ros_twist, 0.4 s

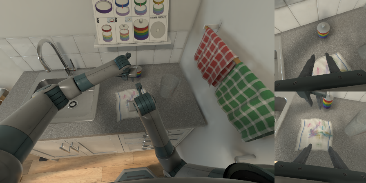R 496 -56 1036, 47 0 -89, 0 -100 0, 70. L 729 0 1030, 44 -10 -89, -20 -98 1, 44. Base. Head -5 52. Camera 130 -7 1661, 61 -5 -79, -9 -100 0

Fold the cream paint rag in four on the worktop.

right_twist: {linear: {x: -0.002, y: 0.155, z: -0.090}, angular: {x: -0.01, y: 0.33, z: -0.01}}
right_gripper: {position: 0.063}
left_twist: {linear: {x: -0.042, y: 0.109, z: -0.072}, angular: {x: 0.06, y: 0.43, z: 0.31}}
left_gripper: {position: 0.044}
cmd_vel: {linear: {x: 0.000, y: 0.000}, angular: {z: 0.000}}
head: {pan: 0.00, tilt: 0.00}
